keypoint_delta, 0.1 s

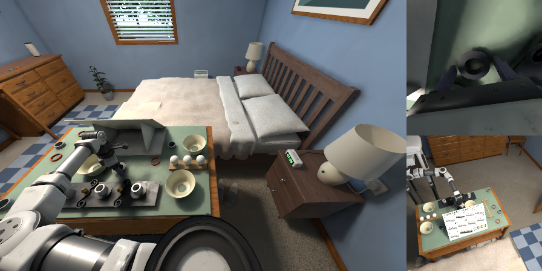R -444 624 385, 0 100 0, 65 0 -76, 84. Base. Head 0 45. Camera 658, 0 71 71, 100 0 0

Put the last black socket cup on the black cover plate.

R500500500526500470474500531 B500500500
